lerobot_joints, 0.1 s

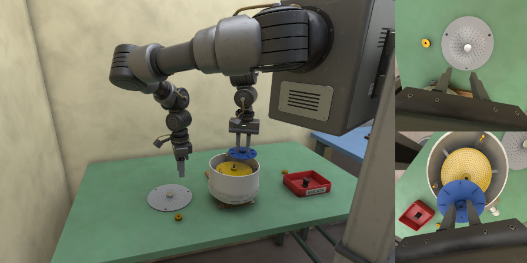R joints 88 -6 -113 112 -70 -10 -101, 350 4 204, 0 -1 -100, 80 60 0, 24. L joints 82 26 -118 97 -59 -11 43, 477 214 125, 0 0 -100, 89 -45 0, 42. Torso joints 914. Base. Camera -210 676 596, 73 -58 -35, -62 -78 0
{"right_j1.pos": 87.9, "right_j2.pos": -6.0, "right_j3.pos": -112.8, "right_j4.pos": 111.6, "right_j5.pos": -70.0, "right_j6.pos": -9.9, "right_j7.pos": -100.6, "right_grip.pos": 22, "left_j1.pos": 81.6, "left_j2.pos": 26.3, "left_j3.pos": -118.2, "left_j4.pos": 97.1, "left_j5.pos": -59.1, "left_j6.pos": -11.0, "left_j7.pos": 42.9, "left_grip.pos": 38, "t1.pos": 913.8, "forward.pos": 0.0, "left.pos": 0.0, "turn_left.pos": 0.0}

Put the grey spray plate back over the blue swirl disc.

{"right_j1.pos": 87.0, "right_j2.pos": -11.7, "right_j3.pos": -112.5, "right_j4.pos": 105.3, "right_j5.pos": -69.4, "right_j6.pos": -8.6, "right_j7.pos": -106.3, "right_grip.pos": 0, "left_j1.pos": 76.2, "left_j2.pos": 26.0, "left_j3.pos": -119.2, "left_j4.pos": 86.4, "left_j5.pos": -53.8, "left_j6.pos": -10.4, "left_j7.pos": 44.0, "left_grip.pos": 38, "t1.pos": 915.7, "forward.pos": 0.1, "left.pos": 0.0, "turn_left.pos": 0.0}
